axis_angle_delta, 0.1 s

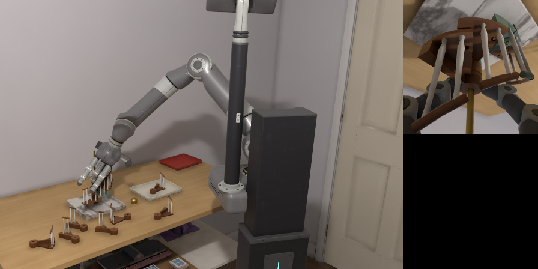R 435 597 142, 19 45 -87, -92 39 0, 23, tips 0 -24 175, 30 112 167, 0 22 177, -30 113 167. Base. Camera -1366 643 873, 92 -26 -29, -26 -96 4

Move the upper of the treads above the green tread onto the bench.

position: 0.0 -0.1 0.9; rotation: -0.41 0.80 0.43 2.3; gripper: 0.8; thumb: 0.0 2.3 -0.9; index: 0.0 -0.8 0.5; middle: 0.0 -3.4 -1.6; ring: 0.0 -0.8 0.5
